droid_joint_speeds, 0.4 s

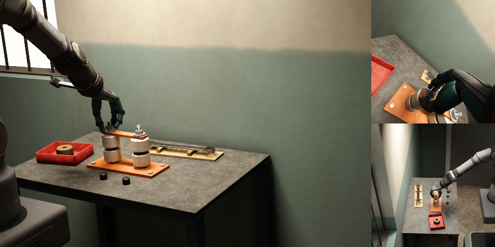R joints -24 11 -16 119 -30 18 46, 503 49 906, -1 0 -100, 98 -18 -1, 26, tips 12 20 104, 20 59 105, 6 59 105. Torso joints 493. Base. Camera -610 -860 1319, 82 50 -28, 51 -86 -6

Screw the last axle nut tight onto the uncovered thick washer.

[1.70, 0.13, 1.48, -0.11, 1.86, 0.13, -3.05, 0.67, 0.000, 0.000, 0.000, 0.000, 0.000, 0.000, 0.000, 0.000, 0.000, 0.000, 0.000, 0.000, 0.000]
